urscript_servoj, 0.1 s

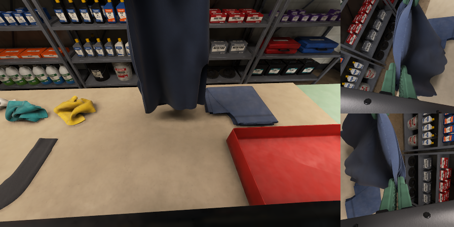R joints 151 19 -79 70 -90 90 -50, 587 -85 1377, 63 17 -76, 74 17 65, 5. L joints 144 29 -78 86 -87 68 -27, 583 48 1344, 63 -51 -59, -75 -16 -65, 8. Torso joints 431. Base. Head -3 49. Camera 179 -3 1338, 66 -3 -75, -5 -100 0
servoj([2.6321, 0.3386, -1.3852, 1.2164, -1.5622, 1.5782, -0.8695]) # right
rq_move(244) # right
servoj([2.5063, 0.5074, -1.3674, 1.5043, -1.5143, 1.1783, -0.4726]) # left
rq_move(237) # left
set_torso([0.431])
set_base([0.000, 0.000, 0.0000])
set_head([-0.0519, 0.8516])

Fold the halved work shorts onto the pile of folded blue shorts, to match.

servoj([2.6303, 0.3428, -1.3859, 1.2176, -1.5640, 1.5766, -0.8742]) # right
rq_move(255) # right
servoj([2.5063, 0.5017, -1.3690, 1.4993, -1.5170, 1.1773, -0.4715]) # left
rq_move(244) # left
set_base([-0.001, -0.008, 0.0000])
